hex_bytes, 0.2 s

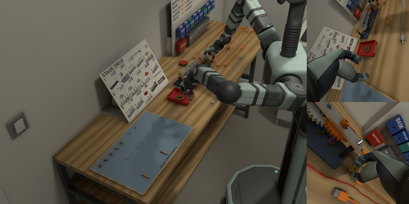R 284 1175 1910, 0 100 -1, -75 0 66, 18, tips 13 23 104, 20 54 105, 5 54 105, -8 34 52. L 107 1065 1399, 0 100 0, 37 0 -93, 40, tips 13 -13 105, 20 -65 105, 6 -66 106, -9 -34 55. Base. Camera 1203, -4 62 79, 100 7 0

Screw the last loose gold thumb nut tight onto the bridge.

8017FA65E800800800F5A8008008008008008008008008008008017F18008008008008008007F3800800800800800800800800800800800800800800800
